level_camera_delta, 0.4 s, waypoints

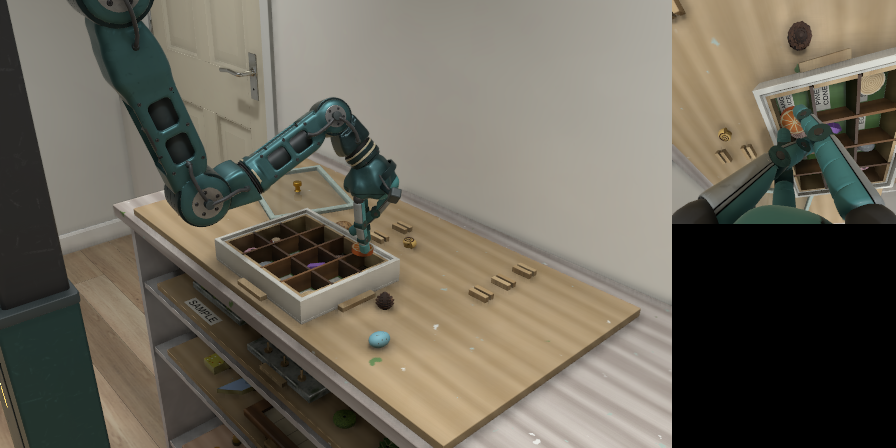R 61 583 1117, 2 100 0, -99 2 11, 37, tips 0 35 135, 19 11 163, -20 12 163. Base. Camera 694, 0 45 90, 100 1 0

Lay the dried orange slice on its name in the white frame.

R499545498500500500499i461478479m540477480 B500500500
